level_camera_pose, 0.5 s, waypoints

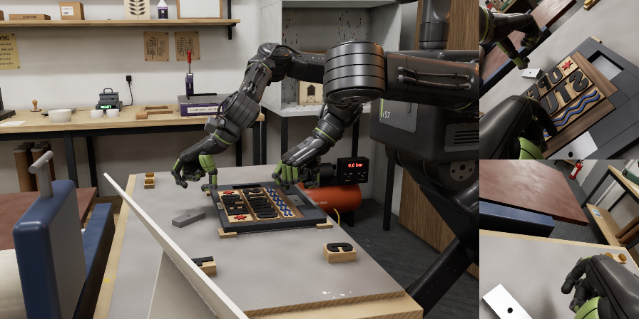R -111 318 912, -7 99 -9, -90 -2 44, 23, tips 16 21 106, 17 73 108, 7 43 74, -10 40 66, -22 39 59. L 132 331 941, -2 100 -1, 99 2 16, 21, tips 16 -22 107, 17 -71 108, 6 -44 71, -10 -40 63, -21 -39 57. Base. Camera 386, 0 26 97, 100 2 0
R472580478493599491410498544023t500500500i500500500m500500500r500500500l500500500 L533583485498600499599502516021t500500500i500500500m500500500r500500500l500500500 B500500500

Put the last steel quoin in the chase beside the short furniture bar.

R470583465486598490426496567022m500500499r500500499 L536570469499600499600501495021m500500503r500500502l501500502
